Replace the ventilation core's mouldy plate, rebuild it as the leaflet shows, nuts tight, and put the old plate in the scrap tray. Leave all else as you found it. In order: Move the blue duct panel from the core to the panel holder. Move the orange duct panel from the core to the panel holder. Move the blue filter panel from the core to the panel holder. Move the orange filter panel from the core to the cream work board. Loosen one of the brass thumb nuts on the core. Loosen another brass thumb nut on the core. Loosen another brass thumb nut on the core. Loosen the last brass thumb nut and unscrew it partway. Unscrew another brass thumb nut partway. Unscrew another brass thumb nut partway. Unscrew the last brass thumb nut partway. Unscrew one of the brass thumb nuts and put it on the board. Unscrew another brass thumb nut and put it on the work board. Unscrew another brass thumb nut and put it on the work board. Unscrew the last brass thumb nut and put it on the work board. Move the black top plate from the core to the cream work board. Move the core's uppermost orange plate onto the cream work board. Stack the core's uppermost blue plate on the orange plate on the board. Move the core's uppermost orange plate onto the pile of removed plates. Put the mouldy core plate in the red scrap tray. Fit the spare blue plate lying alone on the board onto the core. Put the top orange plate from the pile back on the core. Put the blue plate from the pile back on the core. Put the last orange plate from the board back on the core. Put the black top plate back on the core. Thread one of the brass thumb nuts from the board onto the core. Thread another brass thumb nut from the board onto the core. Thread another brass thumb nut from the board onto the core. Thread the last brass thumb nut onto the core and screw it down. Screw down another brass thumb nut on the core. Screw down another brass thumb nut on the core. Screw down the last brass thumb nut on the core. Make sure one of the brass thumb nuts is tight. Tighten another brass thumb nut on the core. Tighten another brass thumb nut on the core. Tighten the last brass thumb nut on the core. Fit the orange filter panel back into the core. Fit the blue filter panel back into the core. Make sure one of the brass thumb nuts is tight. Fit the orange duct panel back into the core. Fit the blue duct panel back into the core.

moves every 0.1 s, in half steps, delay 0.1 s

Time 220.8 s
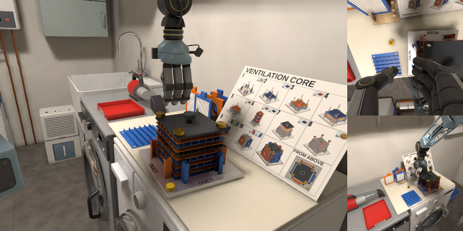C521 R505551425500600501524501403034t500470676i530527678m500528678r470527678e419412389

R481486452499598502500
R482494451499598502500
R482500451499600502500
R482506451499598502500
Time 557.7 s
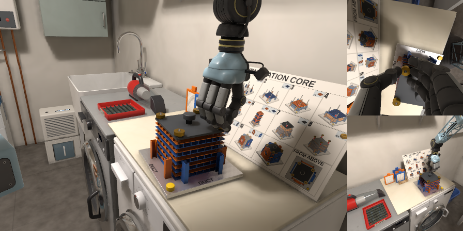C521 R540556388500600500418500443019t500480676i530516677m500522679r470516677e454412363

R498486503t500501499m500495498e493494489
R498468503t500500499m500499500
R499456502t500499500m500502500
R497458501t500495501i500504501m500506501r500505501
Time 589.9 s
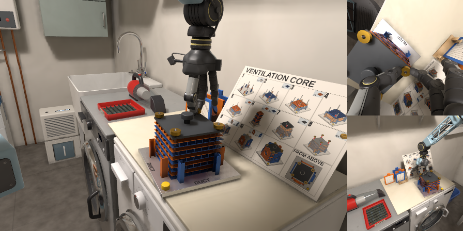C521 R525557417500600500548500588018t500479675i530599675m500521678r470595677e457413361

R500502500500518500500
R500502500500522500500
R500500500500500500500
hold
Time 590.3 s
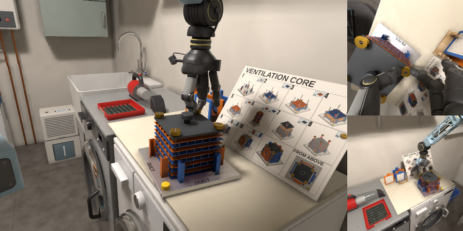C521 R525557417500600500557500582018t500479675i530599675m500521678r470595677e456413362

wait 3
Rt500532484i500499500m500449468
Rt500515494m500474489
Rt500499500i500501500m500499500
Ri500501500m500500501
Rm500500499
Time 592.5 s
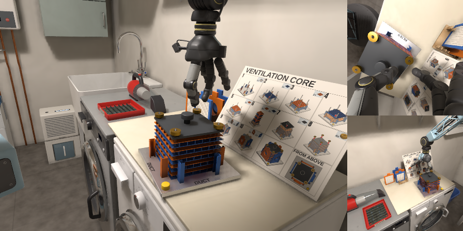C521 R528547410500600500563500578035t500470676i530623658m500528678r470624657e451409356

R530496420500532500500
R528500428499530502500
R521510440499524502500
R517518454500520500500i500503497
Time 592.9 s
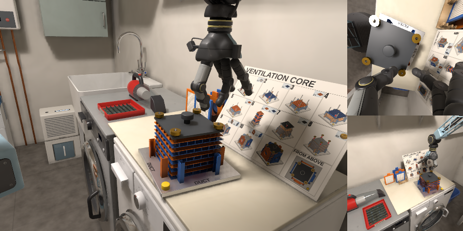C521 R534546394500600500579500561035t500470676i530623659m500528678r470624657e451408352

R512524472498514499500
R505528487498508499500
R501522498500504500500
hold
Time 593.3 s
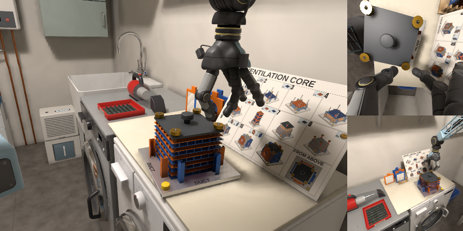C521 R537550387500600500586500552035t500470676i530623659m500528678r470624657e454409351

hold
hold
R501514503
R502528504
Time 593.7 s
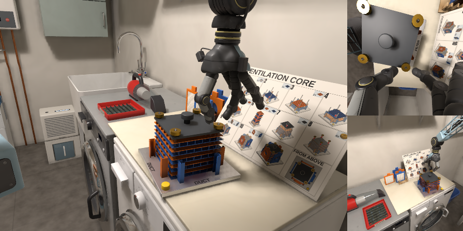C521 R537552387500600500586500551035t500470676i530622659m500528678r470624657e454409351

R502532504
R500524500
R498512499
R500504500
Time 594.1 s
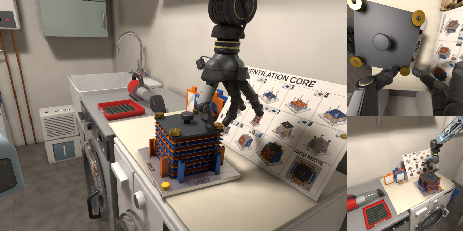C521 R537557388500600500586500551034t500470676i530622659m500528678r470624657e457411353

hold
hold
Rt500503500i500502498m500496500
R501504498t500505500m500494500
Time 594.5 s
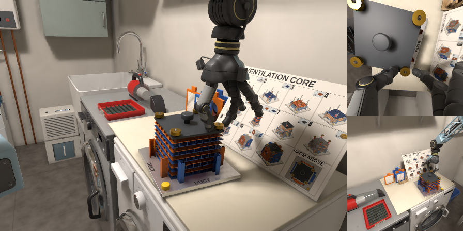C521 R537557388499600500586501551034t500470676i530622659m500528678r470624657e458412353

Rm500494500
Rt500505500m500494500
Rt500505500m500499499
Rt500505500m500500499
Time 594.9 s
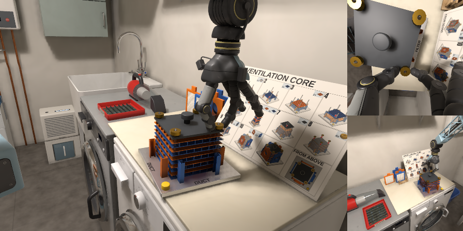C521 R537557388499600500586501551026t500474676i530621660m500523679r470624657e458412353

Rt500505500
Rt500505500
Rt500513495i500501499m500478492r500498502
Rt500526488i500498502m500458479r500496504
Rt500536480i500494504m500445465r500493506
Ri500492506m500447466r500492506
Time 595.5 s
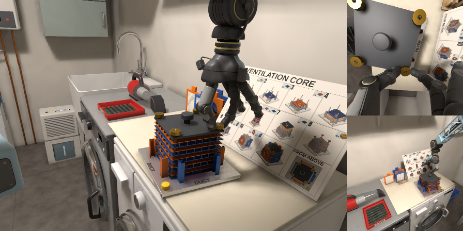C521 R537557388499600500586501551020t500478675i530619662m500521677r470622659e458412353

Rt500535481i500492506m500447466r500492506
Ri500492505r500492506
R502502501501502498500i500492505r500492505
R502502501501508498500i500493505r500492505
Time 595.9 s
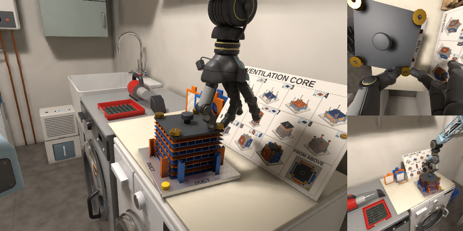C521 R537557388500600500586500551019t500479675i530609669m500521677r470612666e458412353

R502504501501514498500i500492505r500492505
R502504501500524500500i500495503r500492505
R502504501500532500500i500501499r500492504
R501504503500538500500i500501499r500491504
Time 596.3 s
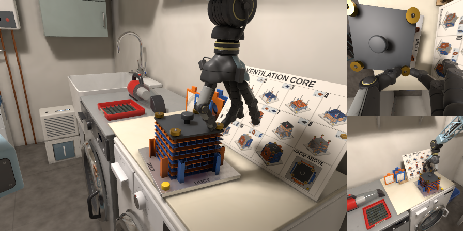C521 R537557388500600500592500539019t500479675i530601674m500521677r470602672e457411354

R501504503501538498500i500499500
R501504503501538498500
R501504503500538500500i500496502r500498501
R501504503500536500500
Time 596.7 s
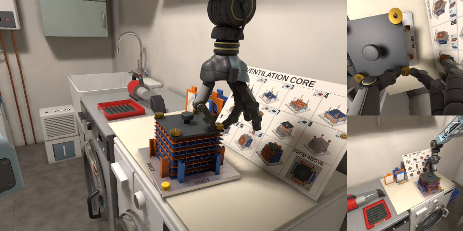C521 R537557388500600500599500512018t500479674i530601674m500521677r470595675e456411356

R501504503500536500500i500496502
R501502503501538498500
R501502503501538498500
R501504503500538500500
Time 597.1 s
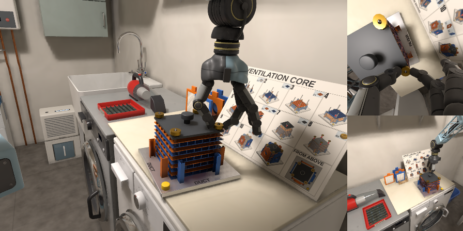C521 R537557388500600500599500485018t500479674i530597676m500521677r470594676e455412359

R501504503500538500500
R501502503500538500500
R501502503500538500500
R501502503500536500500
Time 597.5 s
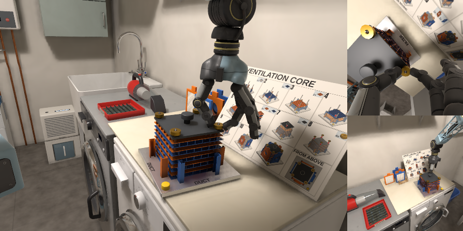C521 R537557388500600500591500459018t500479674i530597676m500521677r470594676e454412361

R501502503500534500500
R499502502500522500500
hold
hold
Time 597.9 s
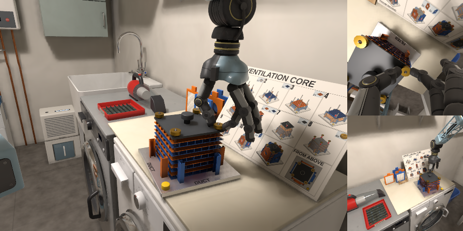C521 R537557388500600500582500442018t500479674i530597676m500521677r470594676e453412363

R499502502500510500500
R499502502500518500500
R501502503500526500500
R501502503500534500500
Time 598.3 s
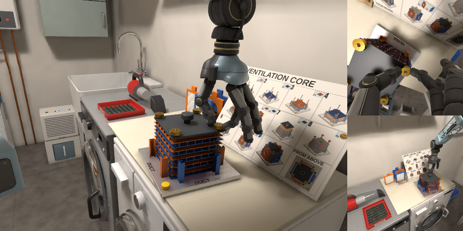C521 R537557388500600500577500436018t500479674i530597676m500521677r470594676e453412364

R501502503500538500500
R499502502500538500500
R499502502500538500500
R499502502500538500500
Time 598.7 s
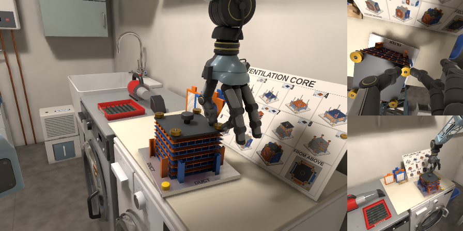C521 R537557388500600500557499418018t500479674i530597676m500521677r470594676e452413367

R499502502500536500500
R499502502502536501500
R501500503502538501500
R501500503500538500500
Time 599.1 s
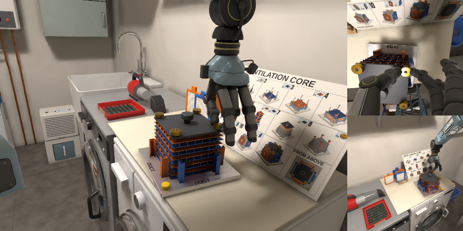C521 R537557388500600500533500406018t500480674i530597676m500521677r470594676e451413369

R499500502500538500500
R499500502500538500500
R499502502500538500500
R499502502500536500500
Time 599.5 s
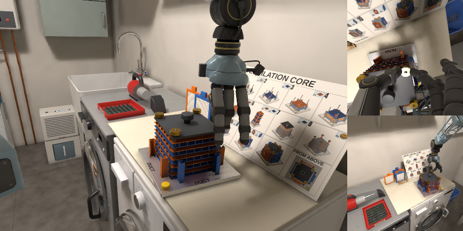C521 R538557388501600500507500400018t500480674i530597676m500521678r470594676e450414372

R500500500500496500500
Rt500531484i500498500m500445463
Rm500454469
hold
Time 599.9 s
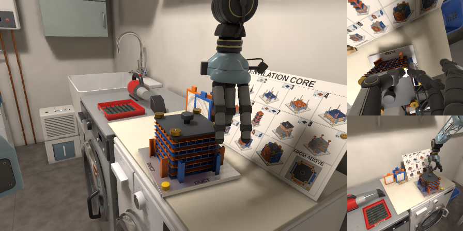C521 R539556387502600500505500400004t500487671i530595676m500515675r470594676e449413372

hold
R485516510500504504500
R480520511499510506500
R479522513499516506500
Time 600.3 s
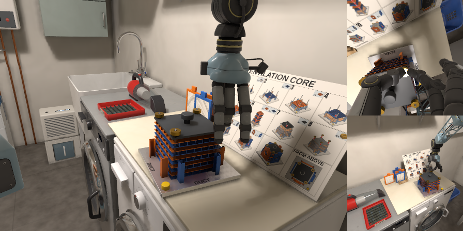C521 R539556387501600500502500400005t500487671i530595676m500515675r470594676e449414372

R479522513500522504500
R479522513500524504500
R499500502500494500500
hold
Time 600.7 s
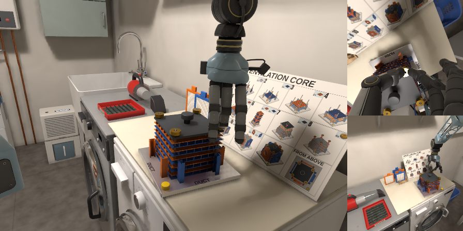C521 R539556387501600499490499400005t500487671i530595676m500516676r470594676e449414374

hold
hold
R498502503
R500500500500500500500 B500500500
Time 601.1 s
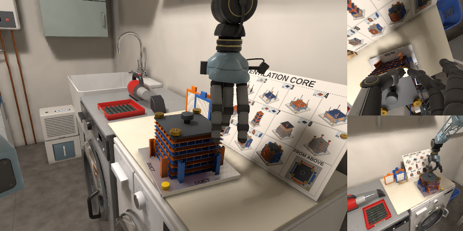C521 R539556387502600499496499400005t500487672i530595676m500515676r470594676e449414373

hold
R499500502
hold
R500500500
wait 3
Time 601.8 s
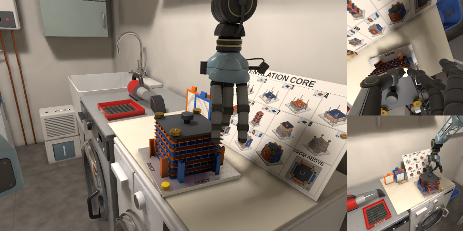C521 R539556387502600499496500400005t500486672i530595676m500515676r470594676e449414373

hold
Rt500520490i500505498m500462477r500506498
Rt500503498i500518490m500485493r500515492
Rt500487503i500527483m500508501r500522487
Rt500484504i500521486m500514503r500520486
Rt500482504i500514489m500517503r500515490
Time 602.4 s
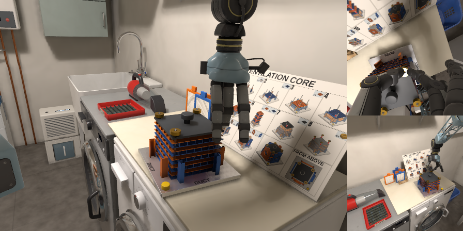C521 R539556387502600499496499400006t500485672i530611667m500514675r470608669e449414373

Rt500485503i500506495m500510502r500509493
Rt500495501m500503500r500506496
R500498500t500501500m500499500
R499486502
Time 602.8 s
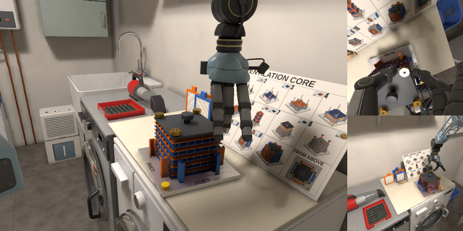C521 R539556387502600499496499400038t500467676i530625657m500529678r470624658e449414373

R499470502
R498466503502482501500r500501499
R494474503501456503500
R488482505499430502500
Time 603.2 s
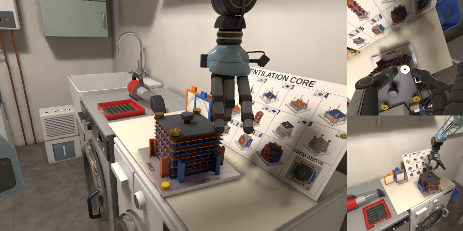C521 R538551388501600500501500400034t500470676i530625657m500528678r470623658e446412371

R479486509500414500500r500502498
R472486512500406500500
R475486511500404500500
R474490513502404501500
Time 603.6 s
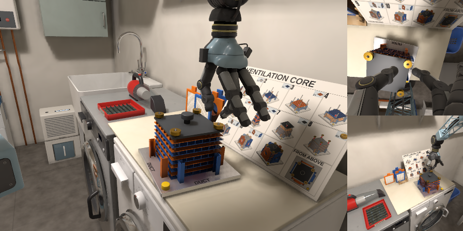C521 R534547389501600500558499418034t500470676i530625657m500528678r470623659e445409364

R471492513502404501500
R470494512500404500500
R470496512500404500500
R471498513500406500500
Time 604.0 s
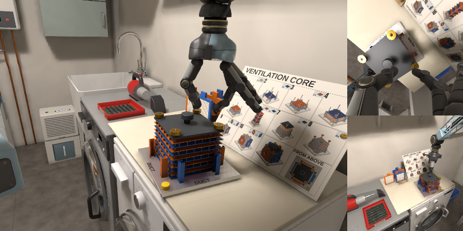C521 R529546392501600501597500478034t500470676i530625657m500528678r470623659e443406358

R472498512500408500500
R472496512501408503500
R472496512501408503500
R474498513500408500500
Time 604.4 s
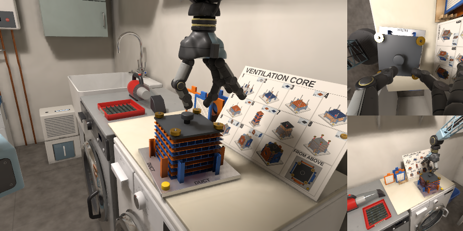C521 R522545395500600501589500546034t500470676i530625657m500528678r470623659e441404353

R471500513500408500500
R471500513500408500500
R472500512500410500500
R472498512500410500500
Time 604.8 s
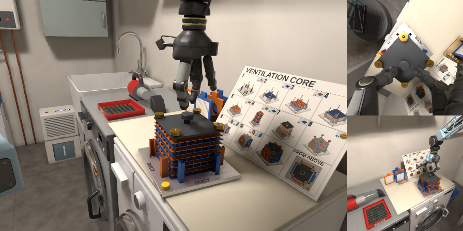C521 R516545398499600500539500592034t500470676i530625657m500528678r470623659e440403350

R471498513500408500500
R472502512500408500500
R472502512502408501500
R474502513502408501500
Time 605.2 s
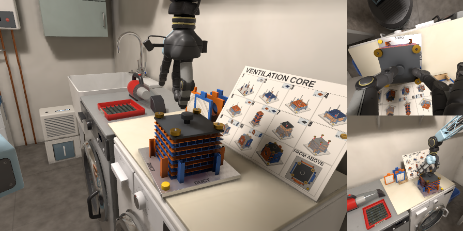C521 R510545400499600500471500596034t500470676i530625657m500528678r470623659e438402348

R473502514500410500500
R473502514500410500500
R472504512500408500500
R473506510503408499500
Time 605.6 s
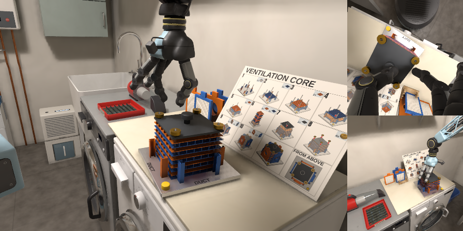C521 R504545403499600499417500556034t500470676i530625657m500528678r470623659e437402346

R474508513503408499500
R474510513500410500500
R478514510500414500500
R484516507500422500500
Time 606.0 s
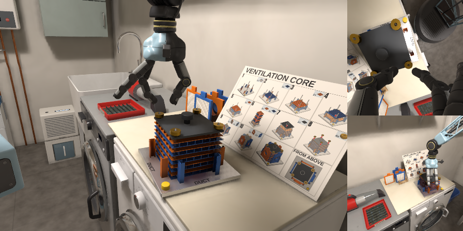C521 R499547406500600500401500490034t500470676i530625657m500528678r470623659e437402344

R492518502500446500500
R495520501502472501500
R497516501502490501500
hold
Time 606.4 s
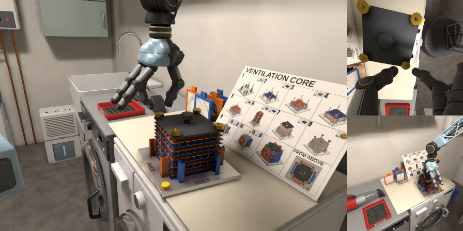C521 R496551407499600500414499450034t500470676i530625657m500528678r470623659e440402344

hold
hold
R503512495
R503526490
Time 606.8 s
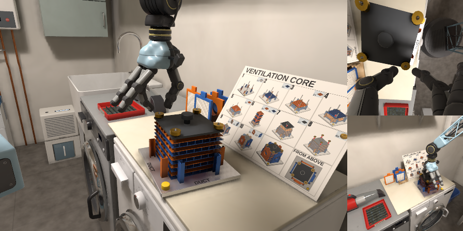C521 R496552407499600500414500449034t500470676i530625657m500528678r470623659e441403344

R502530492
R501524498
R500514500
hold
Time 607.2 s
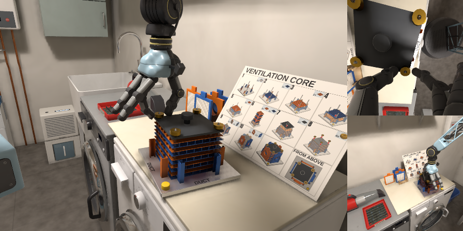C521 R497557406499600500414500449034t500471676i530625657m500528678r470623659e445404345

hold
R498504499498500499500t500503500m500496500r500502498
R499502497t500505500m500495500
Rm500495500
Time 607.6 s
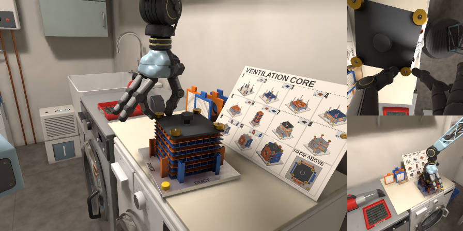C521 R497557406500600500414500449031t500471676i530625657m500526678r470622659e445404345

Rt500505500m500495500
Rt500505500m500500499
Rm500500499
Rt500506498i500499501m500488496r500502498
Rt500519492i500494505m500466486r500499500
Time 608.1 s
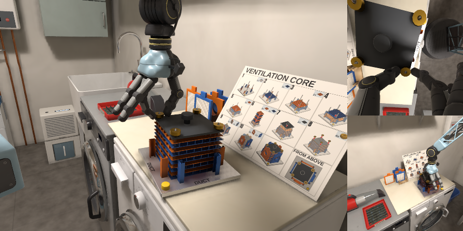C521 R497557405500600500414500449025t500476676i530625657m500525678r470622660e444404345

Rt500532484i500493506m500449471r500496503
Rt500536480i500492506m500446465r500493505
R499502502i500492506r500494504
Ri500492506m500448466r500497502
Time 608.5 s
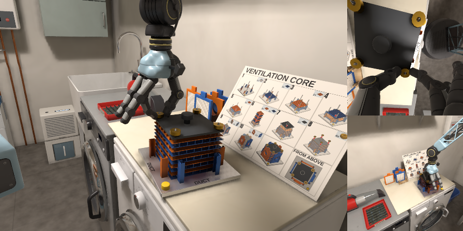C521 R497557405500600500414500449017t500479674i530617663m500519677r470611668e444404345

R496500507t500534482i500492505r500499500
Ri500492505
Ri500492505
R496500507500506500500i500492505r500504497
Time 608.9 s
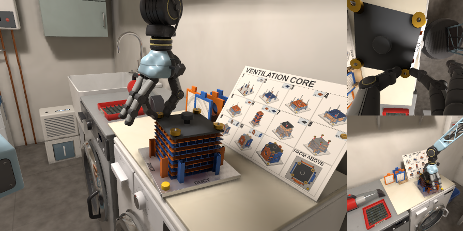C521 R497557405500600500414500449017t500479674i530607670m500519677r470603673e445404345

R496502507500516500500i500492505
R496502507500526500500i500493504
R496500507501532498500
R496500507503536499500
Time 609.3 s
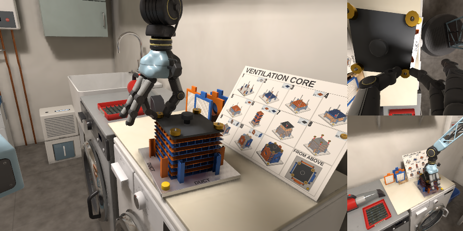C521 R497557404500600499408500461017t500479674i530598675m500519677r470602674e444404346

R498502508502538501500
R498502508500538500500
R499502509500538500500
R499500509500538500500
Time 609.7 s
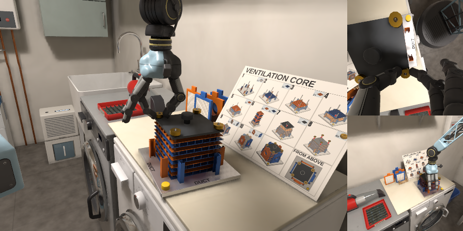C521 R497557404500600499401500487016t500480674i530597676m500519677r470602674e443404347

R499502509501538498500
R501502510501538498500
R502500508503538499500
R502502508502538501500
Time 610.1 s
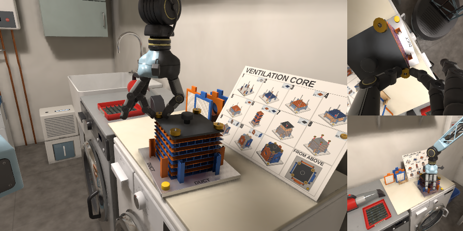C521 R496557404500600499401500514016t500480674i530597676m500520677r470602674e441404348

R502500508500538500500
R504500509501538498500
R505500507501538498500
R505500507501538498500
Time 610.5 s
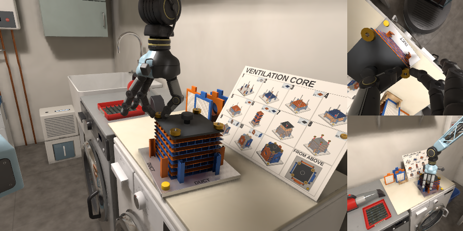C521 R496557404500600499409500540016t500480674i530597676m500520677r470602674e440403349

R507502508500536500500
R507500508501524498500
hold
hold
